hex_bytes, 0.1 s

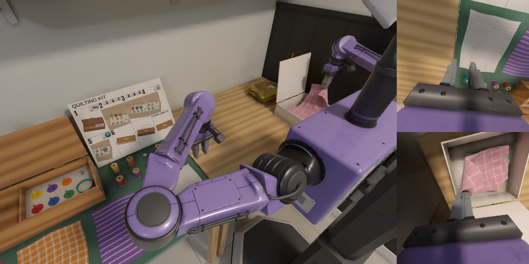R 672 539 955, -3 100 -2, -87 -3 -49, 2. L -3 537 484, 0 100 0, -84 0 -54, 29. Base. Camera 717, -1 67 74, 100 2 0

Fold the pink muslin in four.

80287878E800800800FFF800800800800800800B25800800800
